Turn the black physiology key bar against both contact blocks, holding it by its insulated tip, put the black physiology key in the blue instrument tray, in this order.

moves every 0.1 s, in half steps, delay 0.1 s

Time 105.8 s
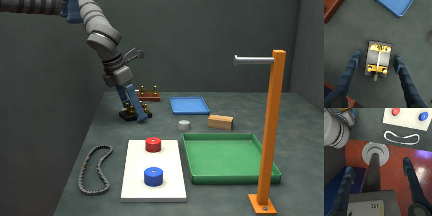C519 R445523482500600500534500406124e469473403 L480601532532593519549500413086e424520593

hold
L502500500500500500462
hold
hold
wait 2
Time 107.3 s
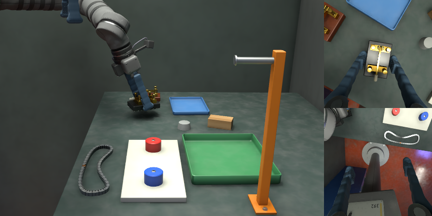C519 R445523482500600500534500406124e469473403 L488593537534593515540500408059e423515596

L617494567500536498500
L617496567500536498500
L611500565500534496500
L603506559500530496500
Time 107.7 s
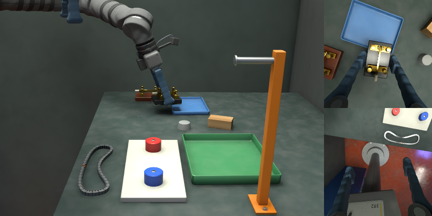C519 R445523482500600500534500406124e469473403 L507592548535593507520500402059e422516597

L582518546500520496500
L558532533500512498500
L535536518
L516532509
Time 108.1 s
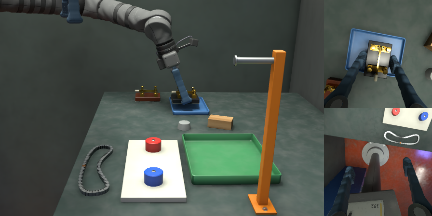C519 R445523482500600500534500406124e469473403 L522595556537593502507499400059e425520593

L506522502
hold
hold
hold
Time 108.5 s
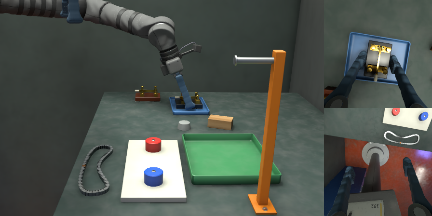C519 R445523482500600500534500406124e469473403 L524600558537593502506500400059e426522591

L500496500500500500500
hold
hold
hold
L500500500500500500515
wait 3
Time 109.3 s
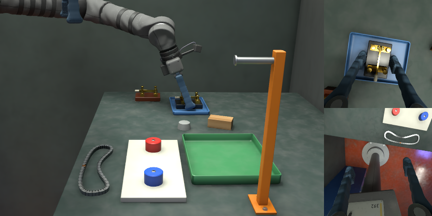C519 R445523482500600500534500406124e469473403 L524599557537593502506500400070e426522591

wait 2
L498494500
L494478500
L490454498500500500526
L486432499
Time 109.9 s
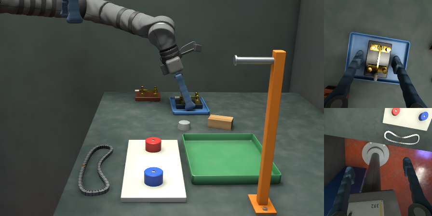C519 R445523482500600500534500406124e469473403 L524599557537593502506500400074e425522591

L482414499
L480406499
L480408499
L480418499
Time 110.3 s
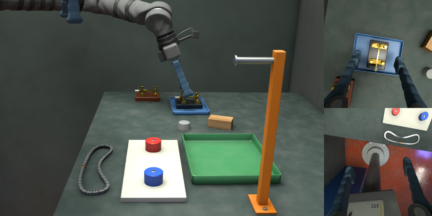C519 R445523482500600500534500406124e469474403 L521586557538593502506500400098e424514595

L484436501
L490460498
hold
hold
